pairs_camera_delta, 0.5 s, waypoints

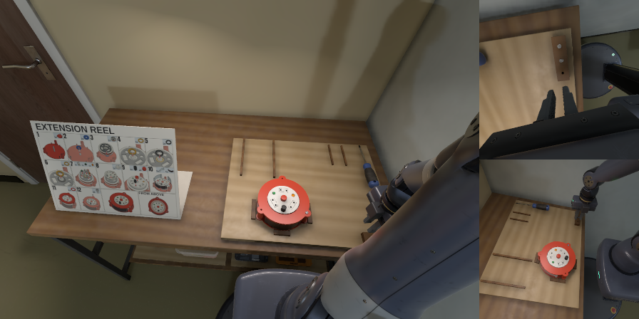R 365 182 643, 0 62 79, 8 79 -61, 17. Base. Camera 1511, 0 -62 -78

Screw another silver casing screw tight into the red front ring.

position x=+53 y=+18 z=-2 rotation rx=-0.3 ry=-17.9 rz=-22.9 | base forward=+0 left=+0 turn_left=+0.0
